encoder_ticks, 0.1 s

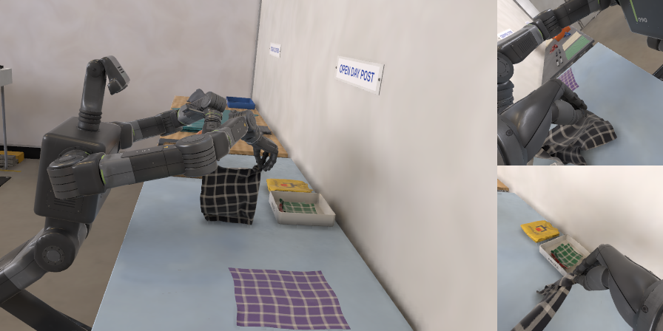R joints 113 5 -88 70 79 -56 54, 601 149 236, 2 31 -95, 92 37 14, 0, tips 12 42 124, 22 51 126, 4 49 125, -13 47 122, -27 49 110. L joints 101 56 -66 108 125 -79 -34, 403 149 236, 0 -10 -100, 4 99 -10, 0, tips 15 -41 125, 21 -52 126, 4 -49 126, -13 -47 121, -28 -49 109. Torso joints 201. Base. Camera 358 -1380 674, 12 95 -28, 99 -10 10
3331,2103,1043,2845,2950,1414,2667,0,12,42,124,22,51,126,4,49,125,-13,47,122,-27,49,110,3192,2681,1302,3281,3467,1145,1666,0,15,-41,125,21,-52,126,4,-49,126,-13,-47,121,-28,-49,109,201,0,0,2048

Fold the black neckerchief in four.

3309,2147,1032,2896,2929,1431,2679,0,17,59,118,20,40,121,4,45,123,-13,47,122,-27,49,110,3194,2653,1263,3301,3431,1178,1691,0,17,-59,118,20,-40,122,4,-45,123,-13,-47,121,-28,-50,109,202,0,0,2048
